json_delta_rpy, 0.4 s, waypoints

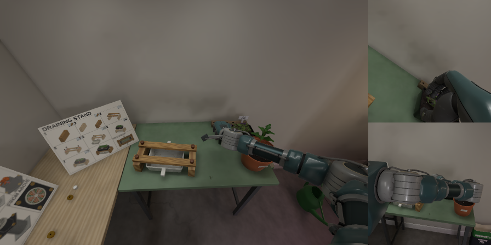R 652 -207 197, 33 -3 -94, 94 -5 33, 28, tips 15 25 124, 21 68 125, 4 69 125, -13 69 122, -28 71 109. Base. Head -3 43. Camera 137 -9 776, 73 -3 -68, -5 -100 0

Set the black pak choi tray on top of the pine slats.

{"arm": {"position": {"x": 70.1, "y": -113.7, "z": 0.5}, "rotation": {"roll": -0.1, "pitch": 1.8, "yaw": 1.6}, "thumb": {"thumb_x": 0.1, "thumb_y": -0.2, "thumb_z": 0.8}, "index": {"index_x": 0.0, "index_y": 0.1, "index_z": 0.0}, "middle": {"middle_x": 0.0, "middle_y": -0.6, "middle_z": 0.1}, "little": {"little_x": -0.1, "little_y": 0.1, "little_z": 0.0}}, "head": {"pan": 0.1, "tilt": 0.0}}
